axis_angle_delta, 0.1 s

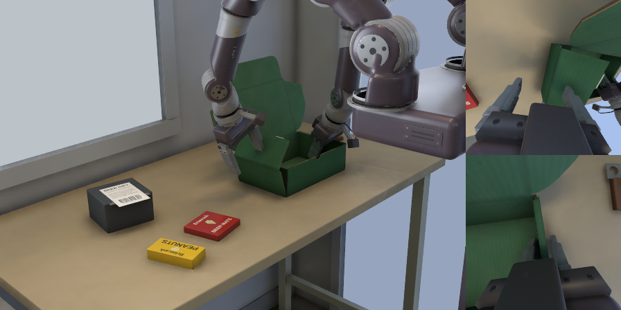R 462 -145 808, 50 -13 -86, 0 -99 15, 29. L 451 161 885, -1 -41 -91, 0 -91 41, 85. Base. Camera -543 1196 1426, 67 -66 -35, -71 -70 -3

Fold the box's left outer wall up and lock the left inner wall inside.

right position: -0.1 0.0 -0.6; rotation: -0.17 -0.97 -0.18 1.3
left position: 0.0 -3.1 -1.0; rotation: -1.00 -0.03 -0.07 7.1; gripper: 8.0
base: 0.0 0.0 0.0
